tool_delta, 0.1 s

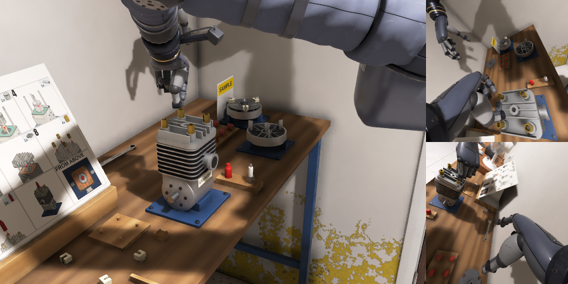R -114 287 1238, 0 100 0, -69 0 -73, 96, tips 15 -12 123, 24 104 125, 7 106 125, -10 40 66, -21 39 59. L -75 351 946, 1 100 0, -9 0 -100, 12, tips 18 -28 107, 17 -67 108, 6 -43 74, -10 -40 66, -22 -39 60. Base. Camera 1380, -1 42 91, 100 1 0

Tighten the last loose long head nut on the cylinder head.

R500500500t500500500i500502499m500500500r500500500l500500500 L496490502501500489501t500500500i500500500m500499500r500500499l500500500 B500500500
